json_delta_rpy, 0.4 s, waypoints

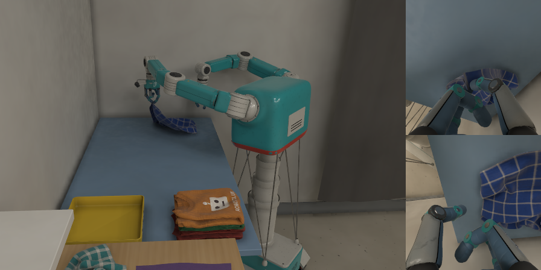R 457 -12 151, 0 0 -100, 99 -15 0, 33, tips 0 -23 123, -17 0 79, 0 23 123, -98 0 106. L 618 217 196, 0 -2 -100, 89 46 -1, 0, tips 0 3 119, -17 0 79, 0 -9 123, -98 0 106. Base. Camera -705 1567 786, 54 -75 -38, -80 -60 4

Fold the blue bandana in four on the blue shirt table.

{"right": {"position": {"x": 0.0, "y": 0.2, "z": -0.3}, "index": {"index_x": -0.1, "index_y": 0.0, "index_z": 0.6}, "middle": {"middle_x": 0.0, "middle_y": 0.1, "middle_z": 0.1}, "ring": {"ring_x": 0.3, "ring_y": 0.0, "ring_z": -0.1}}, "left": {"position": {"x": -3.3, "y": 16.0, "z": 6.0}, "rotation": {"roll": 1.4, "pitch": 0.5, "yaw": 1.9}, "thumb": {"thumb_x": 0.0, "thumb_y": -2.2, "thumb_z": -1.0}, "index": {"index_x": -0.2, "index_y": 0.0, "index_z": 0.1}, "middle": {"middle_x": 0.0, "middle_y": 7.9, "middle_z": -4.3}, "ring": {"ring_x": -0.2, "ring_y": 0.0, "ring_z": -0.2}}, "base": {"forward": 0.3, "left": 0.0, "turn_left": 0.0}}
